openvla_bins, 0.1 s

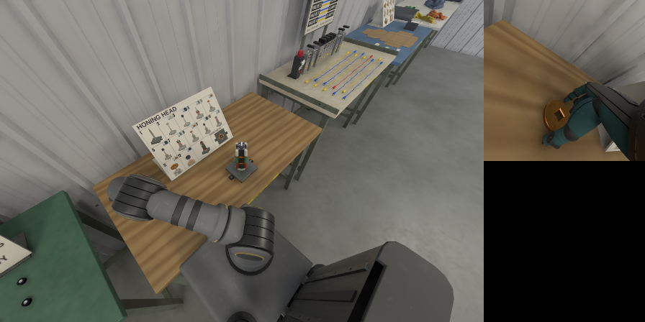R -462 132 843, -5 62 78, -30 -76 58, 48, tips 13 -2 104, 13 80 105, 5 36 62. Base. Camera 761, 0 -61 -79

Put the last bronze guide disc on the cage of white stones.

128 128 128 128 128 128 127 128 130 128 128 126 128 128 128 128 128 128 128
